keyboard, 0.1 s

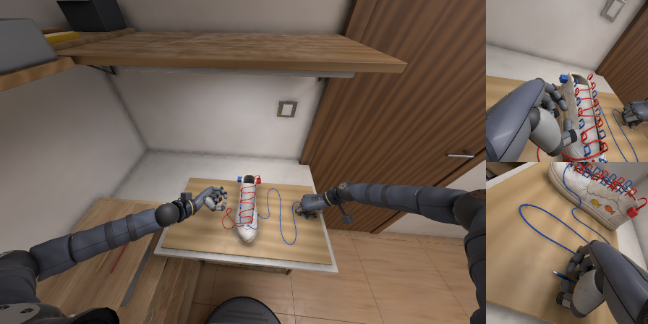R 284 692 354, -1 100 -1, -98 -1 18, 5, tips 18 32 107, 18 61 108, 7 43 74, -10 40 66, -22 39 60. L -62 563 348, 87 50 -2, -1 -2 -100, 5, tips 17 -33 106, 18 -61 107, 6 -44 74, -10 -40 66, -21 -39 60. Base. Camera 1560, 0 70 71, 100 0 0

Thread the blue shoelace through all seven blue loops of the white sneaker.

R> x5 L> x1
